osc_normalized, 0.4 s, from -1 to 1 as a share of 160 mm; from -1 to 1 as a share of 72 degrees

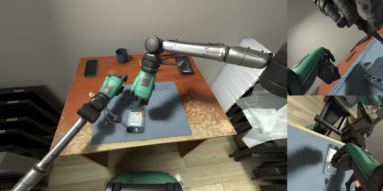R 431 -4 842, 11 8 -99, -94 32 -8, 0, tips 12 38 124, 21 48 122, 4 54 123, -9 33 67, -19 34 62. L 549 96 824, 73 -26 -63, -52 38 -76, 10, tips 17 -29 107, 18 -65 108, 6 -43 74, -10 -40 66, -21 -40 60. Base. Head 0 44. Camera 148 0 1258, 60 0 -80, 0 -100 0

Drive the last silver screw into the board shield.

[-0.002, 0.002, 0.001, 0.000, 0.000, -0.020, 0.99, 0.000, 0.000, 0.000, 0.000, 0.000, 0.000, 0.000, 0.000, 0.000, 0.000, 0.000, 0.000, 0.000, 0.000, 0.000, 0.000, 0.000, 0.000, 0.000, 0.000, 0.000, 0.78, 0.000, 0.000, 0.000, 0.000, 0.000, 0.000, 0.000, 0.000, 0.000, 0.000, 0.000, 0.000, 0.000, 0.000, 0.000, 0.000, 0.000, 0.000, 0.000, 0.000]
